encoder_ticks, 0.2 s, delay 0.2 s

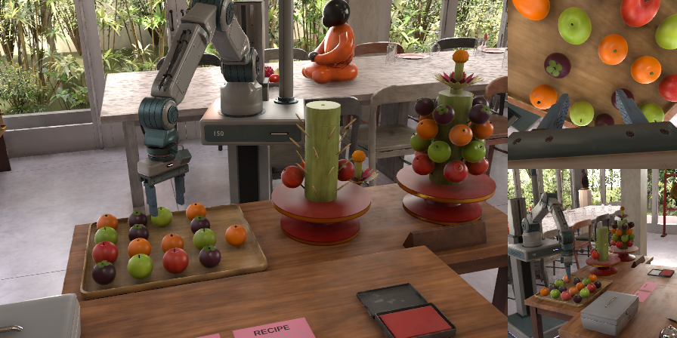R joints 4 54 -11 77 12 50 -72, 667 -117 96, 0 0 -100, 80 -60 0, 69. Torso joints 514. Base. Camera 1686 183 590, -93 -8 -37, -8 100 -2
2095,2664,1919,2926,2184,2614,1234,69,514,0,0,2048

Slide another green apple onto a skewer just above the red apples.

2123,2618,1932,3010,2170,2574,1169,69,514,0,0,2048
